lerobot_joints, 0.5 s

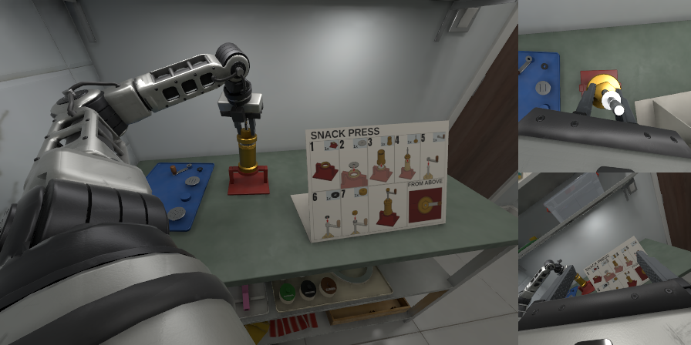R joints 55 44 -7 135 -106 68 40, 407 -124 1218, 68 73 -7, 68 -67 -31, 110. L joints -42 93 58 103 -103 90 52, 419 512 998, 32 25 -91, 61 -79 0, 32. Torso joints 343. Base. Head 50 36. Camera 97 67 1232, 52 62 -59, 76 -64 0
{"right_j1.pos": 54.9, "right_j2.pos": 44.5, "right_j3.pos": -7.3, "right_j4.pos": 135.1, "right_j5.pos": -106.3, "right_j6.pos": 67.8, "right_j7.pos": 40.3, "right_grip.pos": 100, "left_j1.pos": -42.3, "left_j2.pos": 92.8, "left_j3.pos": 58.1, "left_j4.pos": 103.3, "left_j5.pos": -103.4, "left_j6.pos": 90.0, "left_j7.pos": 51.5, "left_grip.pos": 29, "t1.pos": 343.2, "forward.pos": 0.0, "left.pos": 0.0, "turn_left.pos": 0.0, "pan.pos": 49.9, "tilt.pos": 35.9}

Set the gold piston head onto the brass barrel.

{"right_j1.pos": 54.9, "right_j2.pos": 44.5, "right_j3.pos": -7.2, "right_j4.pos": 135.2, "right_j5.pos": -106.2, "right_j6.pos": 67.7, "right_j7.pos": 40.3, "right_grip.pos": 100, "left_j1.pos": -42.9, "left_j2.pos": 92.1, "left_j3.pos": 57.1, "left_j4.pos": 104.2, "left_j5.pos": -104.2, "left_j6.pos": 88.7, "left_j7.pos": 52.1, "left_grip.pos": 22, "t1.pos": 343.3, "forward.pos": 0.0, "left.pos": 0.0, "turn_left.pos": 0.0, "pan.pos": 49.8, "tilt.pos": 35.9}
